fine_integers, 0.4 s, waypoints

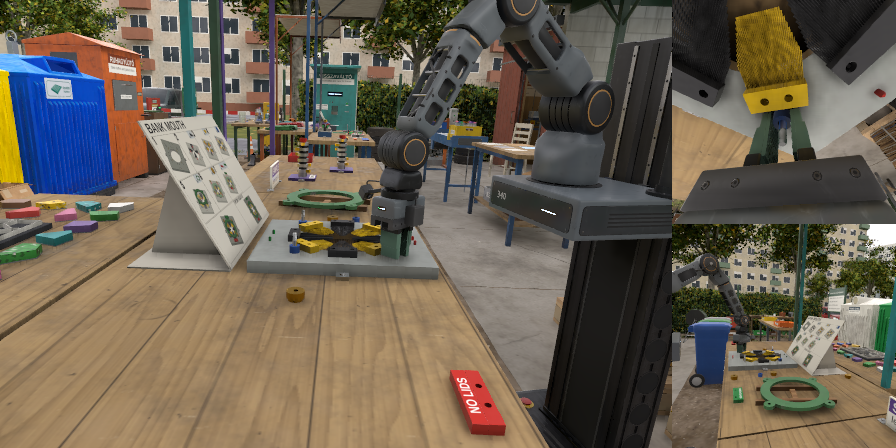R 501 122 39, 1 0 -100, -84 -54 -1, 18. Base. Camera 780 882 302, -20 -94 -26, -98 20 3
50110,12213,3923,-27538,14978,-115,1823,0,0,0

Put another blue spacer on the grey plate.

50111,12220,3915,-27549,14951,-105,3323,3,0,-3
